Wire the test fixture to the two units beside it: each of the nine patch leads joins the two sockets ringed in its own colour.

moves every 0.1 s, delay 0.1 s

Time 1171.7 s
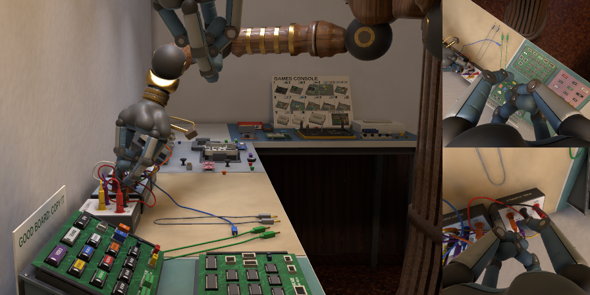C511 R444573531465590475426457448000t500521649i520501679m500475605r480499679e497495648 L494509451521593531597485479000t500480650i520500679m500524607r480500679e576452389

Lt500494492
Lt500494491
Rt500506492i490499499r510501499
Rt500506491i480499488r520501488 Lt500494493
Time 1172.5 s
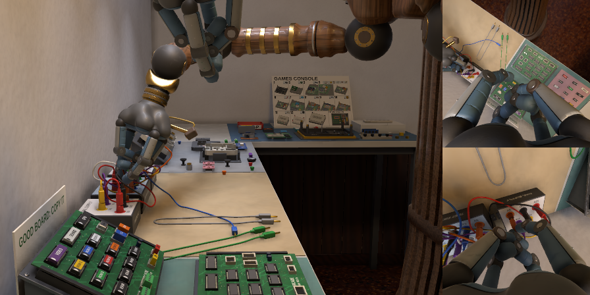C511 R444573531465590475426457448000t500521647i510500675m500475605r490499675e497495648 L494509451521593531597485479000t500480649i520500679m500525606r480500679e576452389

Ri481500486r519502486 Lt500494495
Rt500505496 Lt500494494
Lt500494491
hold
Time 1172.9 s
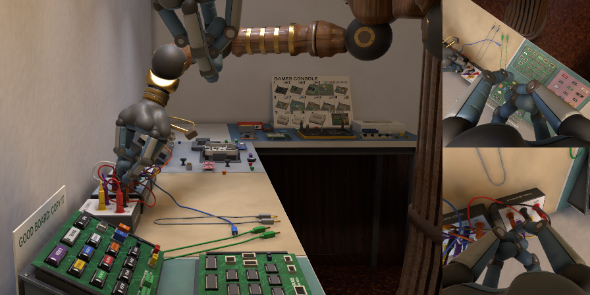C511 R444573531465591476426457448000t500520649i510500675m500476605r490500675e497495648 L494509451521593531597485479000t500480650i520500679m500524607r480500679e576452389

hold
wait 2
R502506501e499501497 Lt500494494
R502512502 Lt500494495
R503517502t500505494
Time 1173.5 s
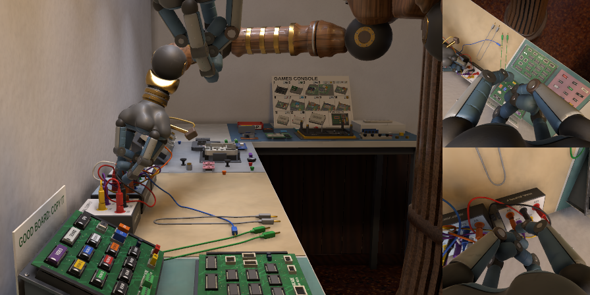C511 R444574531465590476426457448000t500521649i510503674m500476605r490502674e497495648 L494509451521593531597485479000t500480649i520500679m500525606r480500679e576452389

R502522502 Lt500494494
R502523501
R501527501t500505495 Lt500494492
R500530501501500498500 Lt500494491
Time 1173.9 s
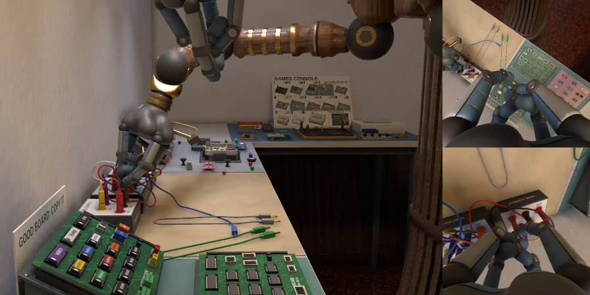C511 R445576531463590475427456449000t500521648i510508673m500476605r489507673e497498649 L495509451521593531597485479000t500480650i520500679m500524607r480500679e575452389

R500531501t500505493
R499531500
R498528500 Lt500494494
R497518500e497504491
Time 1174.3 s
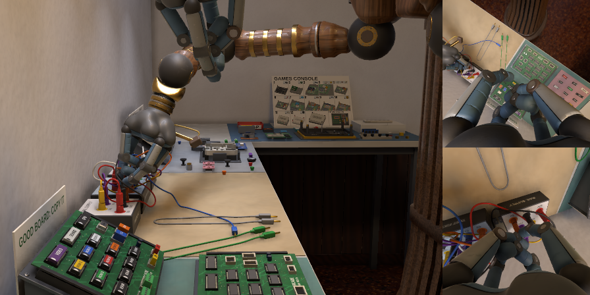C511 R446577532463589474427454449000t500521647i509511671m500476605r488511672e497499649 L495509451521593531597485479000t500480648i520500679m500524606r480500679e574453389

R496507499e497497492 Lt500494495
R496500498e497496492 Lt500495495
R497496499e498496495
R499497500t500505496
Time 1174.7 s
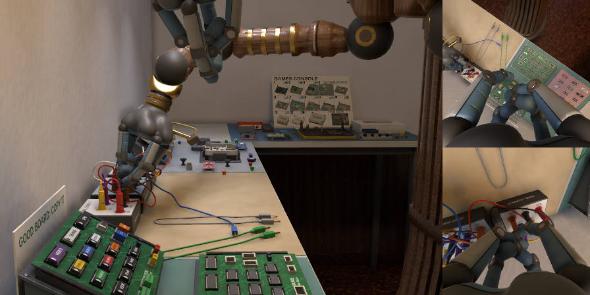C511 R444575531465590475426457448000t500521648i510503673m500475605r489503674e497496648 L494510451521593531597485479000t500480650i520500679m500524607r480500679e575452389

Ri481498488r520500487 Lt500494492
Rr520502487 Lt500494491
Rt500506492
Ri504500499r498500498
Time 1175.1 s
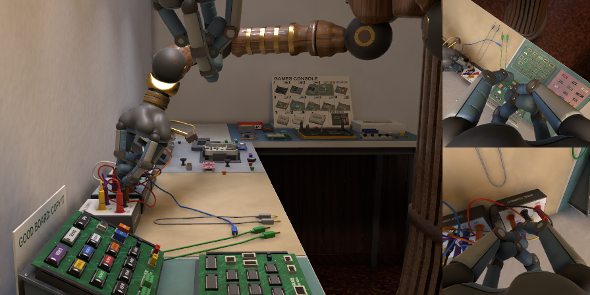C511 R444575531465591476426458448000t500520649i509502674m500476605r489501675e496495647 L494509451521593531597485479000t500480647i520500679m500524607r480500679e576452389

Ri510499501r490499501 Lt500494494
hold
Ri510499500r490499500 Lt500494495
Rt500505495i507499503r491500503 Lt500494495
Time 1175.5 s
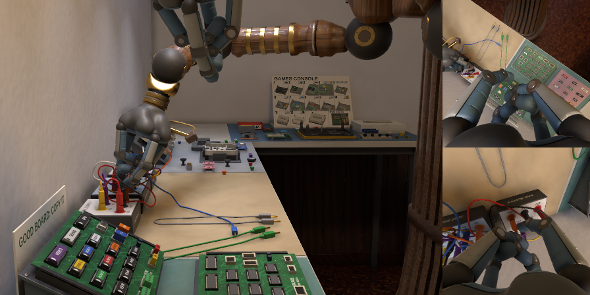C511 R444575531465591476426458448000t500521648i517501674m500476605r483500674e497496647 L494509451521593531597485479000t500480649i520500679m500525606r480500679e576452389

Ri503499504r496500504
Rt500505495i498499502r501500503 Lt500494494
Ri497500502r502500502 Lt500494491
Rt500505494i498500501r501500502
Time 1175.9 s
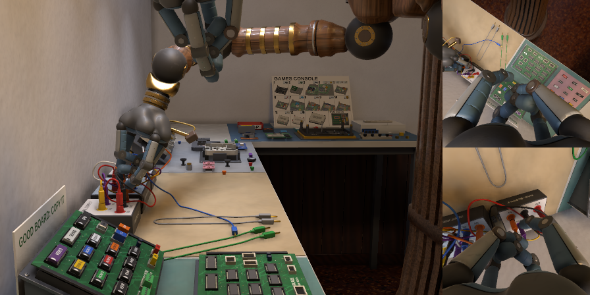C511 R444575531465591476426458448000t500520649i520500677m500476605r481499677e497496647 L494509451521593531597485479000t500480650i520500679m500524607r480500679e576452389

Rt500506492i500500502
Rt500506492
hold
Lt500494494
R503499501t500505494 Lt500494495
R509494501
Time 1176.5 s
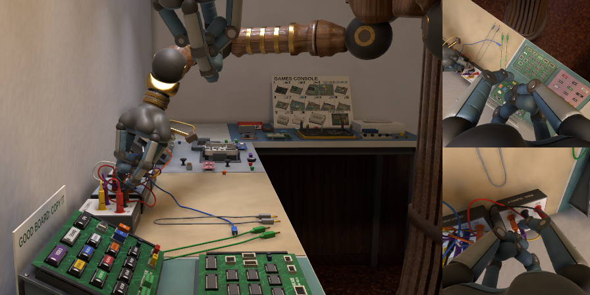C511 R444575531465591476426458448000t500521648i520500679m500475605r481499679e497496648 L494509451521593531597485479000t500480649i520500679m500525606r480500679e576452389

R516488502t500505495 Lt500494494
R525481502t500505495e502488504 Le496503501
R532477503501501499500t500505495e501484502 Lt500494492
R536480503504503495500e499483496 Lt500494491
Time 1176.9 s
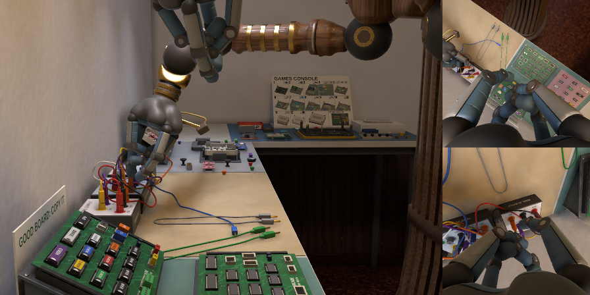C511 R452569531465591476426458448000t500520649i520500679m500475605r481499679e497492649 L494509451521593531597485479000t500480650i520500679m500524607r480500679e576452389

R537487502506506490500t500506492e495487485
R534495501507509487500e493492479
R529499501508510487500e493493478 Lt500494494
R526504502508510486500e493500477
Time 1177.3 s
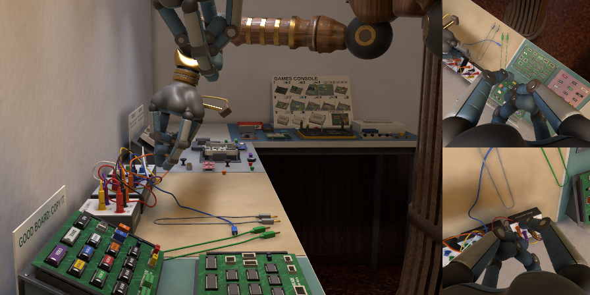C511 R469565532478597489414476455000t500521648i520500679m500476605r481499679e495485643 L494509451521593531597485479000t500480648i520500679m500524606r480500679e576453389

R524503501507509486500e494501481 Lt500494495
R523504502506509485500t500505494 Lt500495495
R523506502506510485500t500505495
R523507502505510486500t500505495
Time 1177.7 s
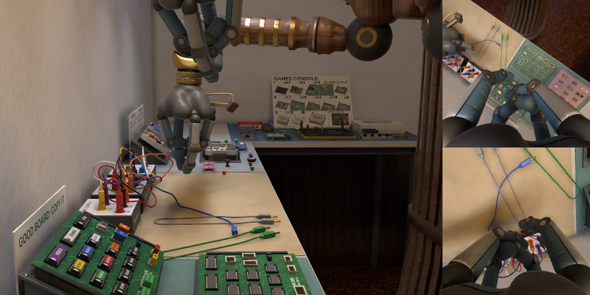C511 R478566533496600498406496465000t500521648i520500679m500475605r481500679e494486638 L494509451521593531597485479000t500480650i520500679m500524607r480500679e576452389

R523508502505509486500t500505495 Lt500494491
R522508503504509485500
R522509502503509485500t500506492e498514494
R522510503503509485500 Lt500494493
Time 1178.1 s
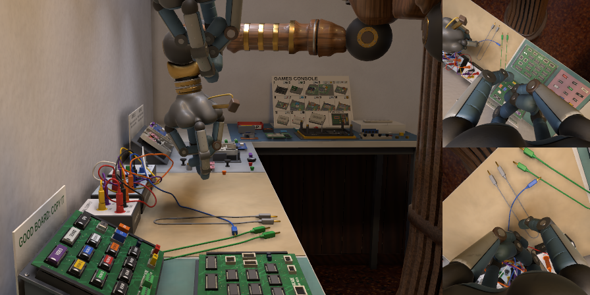C511 R490571533521598504404522481000t500520649i520500679m500476605r481500679e492493633 L494509451521593531597485479000t500480648i520500679m500524607r480500679e576452389

R522510503502510485500
R523512503501510485500 Lt500494494
R522512504501509485500 Lt500494495
R522514504501509485500t500505494
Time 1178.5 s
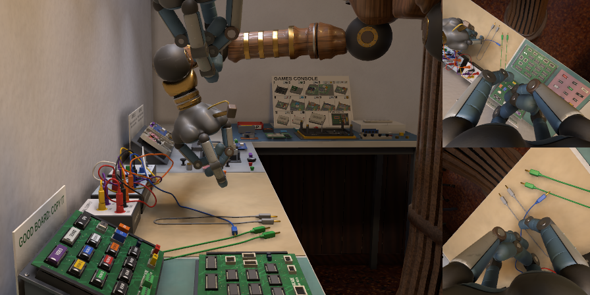C511 R501576534544590502410544496000t500521648i520500679m500475605r481500679e493503635 L494509451521593531597485479000t500480649i520500679m500525606r480500679e576452389

R522516504500509485500t500505495 Lt500494495
R522519504499509486500t500505495e507529510 Lt500494494
R521521505499509487500t500505495 Lt500494491
R516522504499507490500
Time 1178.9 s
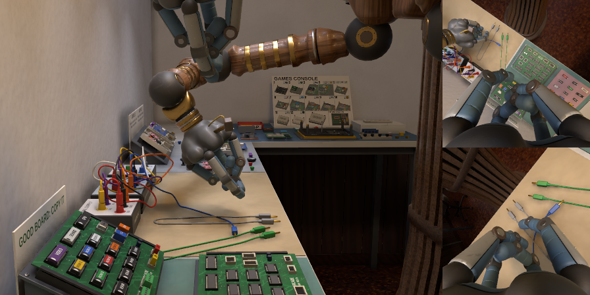C511 R511584535562579494422562508000t500520649i520500679m500476605r481500679e496515639 L494509451521593531597485479000t500480650i520500679m500524607r480500679e576452389

R510521502499504493500t500506492
R505513501
R503506501
R501501501500500500500 Lt500494494
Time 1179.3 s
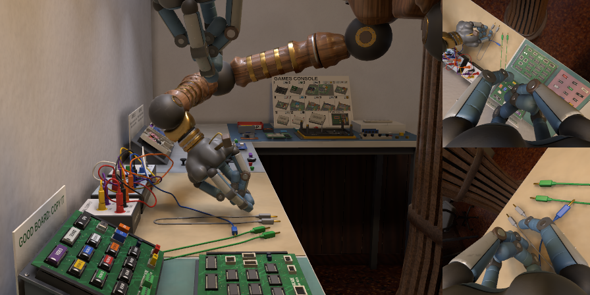C511 R513590535566574491426567510000t500521648i520500679m500476605r481500679e498522641 L494509451521593531597485479000t500480648i520500679m500524607r480500679e576452389

Lt500494495
Rt500505494
Rt500505495 Lt500494494
Rt500505495
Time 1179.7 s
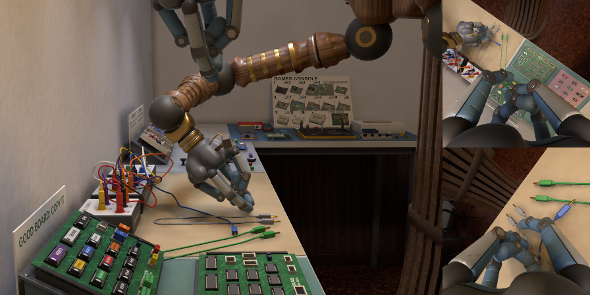C511 R513590536567574491427567510000t500521648i520500679m500475605r481500679e498522641 L494509451521593531597485479000t500480650i520500679m500524607r480500679e576452389

Rt500505495 Lt500494492
R504502502500501499500m500499508 Lt500494491
R508506504499503496500t500506492
R511508506499505494500
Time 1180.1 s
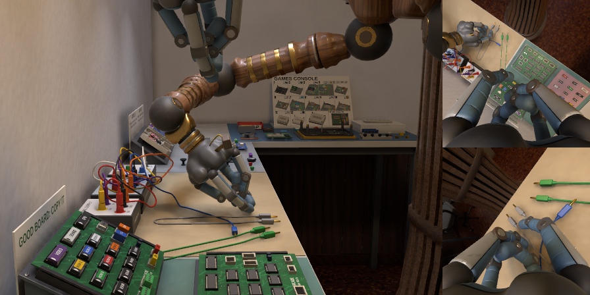C511 R515591536568572489429569511000t500520649i520500679m500476606r481500679e499524642 L494509451521593531597485479000t500480648i520500679m500524607r480500679e576452389

R511509507499505494500e507513509 Lt500494494
R510508505499503495500
R508507502 Lt500494495
R509506500t500505494 Lt500495495
